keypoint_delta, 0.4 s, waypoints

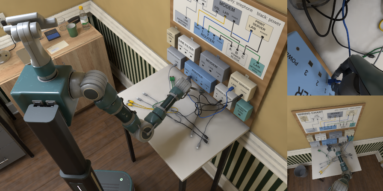R 187 1137 1077, 34 13 93, -19 98 -6, 0, tips 9 39 123, 16 58 126, 7 45 63, -10 43 56, -22 42 51. Base. Camera 1248, -6 76 65, 100 8 0

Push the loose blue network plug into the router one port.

R507497504501500499501500499t510534483i507463479m500500500r500500500l500500500 B500500500
